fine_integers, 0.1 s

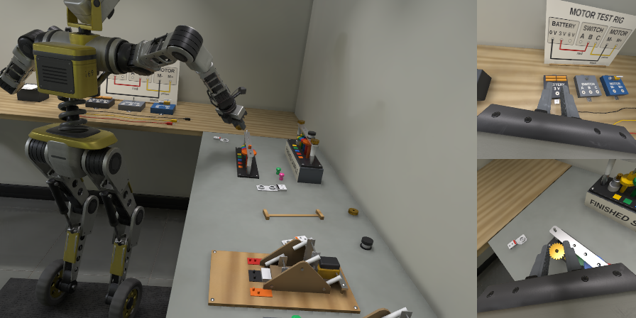R 236 -554 129, 65 -27 -71, -37 -93 0, 27. L 476 350 253, 79 3 -62, 3 -100 0, 17. Base. Camera -1114 -844 535, 91 19 -37, 24 -97 10
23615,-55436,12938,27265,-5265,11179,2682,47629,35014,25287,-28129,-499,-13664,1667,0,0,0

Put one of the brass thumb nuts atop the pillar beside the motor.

24972,-56085,12938,27262,-5264,11185,0,47627,35015,25286,-28131,-500,-13664,1667,0,-3,-2
